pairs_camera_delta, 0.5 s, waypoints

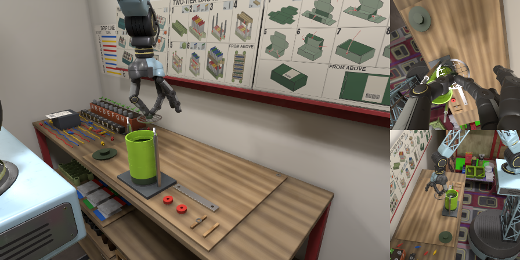R -158 -73 862, 2 92 39, 92 -17 36, 0, tips 0 -14 176, 30 95 176, 0 9 179, -30 94 176. Base. Camera 1275, -2 -93 -38

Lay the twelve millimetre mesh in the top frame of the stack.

position x=-12 y=+42 z=-82 rotation rx=-0.5 ry=+0.6 rz=+0.4 thumb thumb_x=+0 thumb_y=+14 thumb_z=-7 index index_x=+0 index_y=+0 index_z=+0 middle middle_x=+0 middle_y=-24 middle_z=-12 ring ring_x=+0 ring_y=+0 ring_z=+0 | base forward=+0 left=+0 turn_left=-0.1
